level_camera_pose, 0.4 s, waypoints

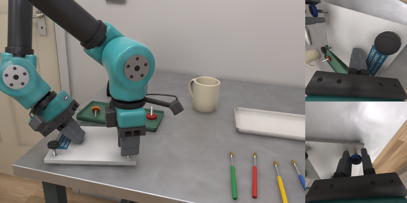R -41 345 525, -1 100 1, 26 1 -97, 25. L -167 361 585, 65 76 -1, -76 65 0, 0. Camera 396, 1 41 91, 100 -3 0
R490586381499600501526501403025 L458590396565576499424565500000

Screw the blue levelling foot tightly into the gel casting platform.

R490586381499600501520501402019 L458592396564577499423564500000
